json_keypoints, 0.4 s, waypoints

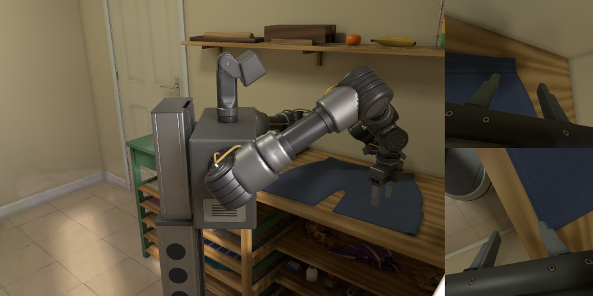R 527 5 129, 0 7 -100, 75 66 4, 64. L 712 426 98, 76 6 -65, 49 -70 52, 64. Base. Camera 128 -1116 704, -8 94 -34, 100 7 -4
{"right": {"points": [527.0, -2.8, 249.2, 495.2, -22.5, 127.6, 558.8, 32.9, 131.3]}, "left": {"points": [620.7, 419.6, 175.9, 732.5, 396.8, 119.8, 690.9, 455.9, 76.2]}, "base": [0.0, 0.0, 0.000]}

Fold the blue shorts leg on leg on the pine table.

{"right": {"points": [564.4, 0.1, 220.2, 526.2, 1.8, 98.9, 609.0, 19.6, 102.7]}, "left": {"points": [660.6, 406.9, 174.5, 760.7, 399.3, 96.4, 706.4, 456.8, 66.8]}}
